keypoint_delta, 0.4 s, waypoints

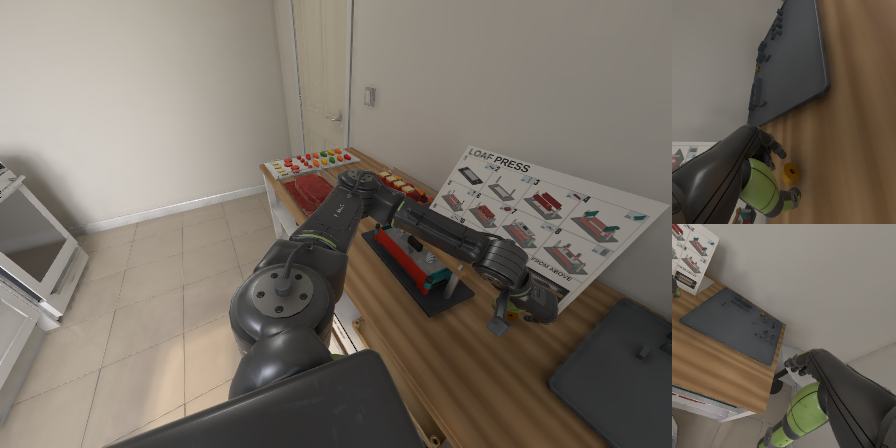R 339 134 -272, 0 100 0, 94 0 33, 96, tips 15 -12 123, 21 106 124, 4 106 125, -12 107 122, -28 104 102. L 407 474 286, 18 91 38, -90 0 44, 29, tips 15 -16 124, 15 -77 125, 6 -43 74, -10 -40 66, -21 -39 60. Base. Head 71 37. Camera 499, 0 60 80, 100 0 0

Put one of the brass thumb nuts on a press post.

R500500500499500501499500501t500500500i500500500m500500500r500500500l500500500 L483529465541446563527446569t500497500i500504500m500500499r500500500l500500500 B500500500
